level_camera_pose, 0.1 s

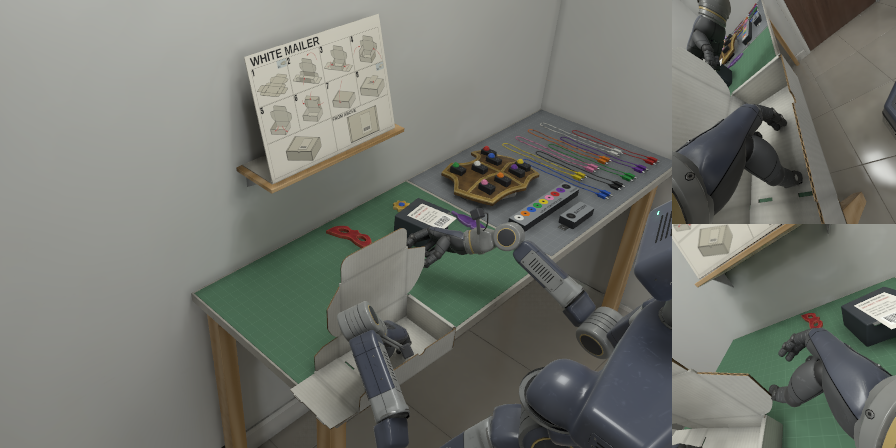R 193 1066 1350, -80 47 -37, -43 0 91, 48, tips 15 15 124, 24 78 125, 6 78 125, -10 40 66, -21 39 59. L 129 1174 1105, -1 100 3, -62 1 -78, 78, tips 14 0 124, 24 -93 126, 7 -94 125, -10 -40 66, -21 -39 60. Base. Camera 1952, 0 58 81, 100 -1 0
R548766588420547463457500591048t500500500i500500500m500500500r500500500l500500500 L532793526499600503438501422078t500500500i500500500m500500500r500500500l500500500 B500500500

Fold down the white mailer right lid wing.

R550767583421547461456500590048l501500500 L532799525501600501439501421063t514496501m498500502l500500499
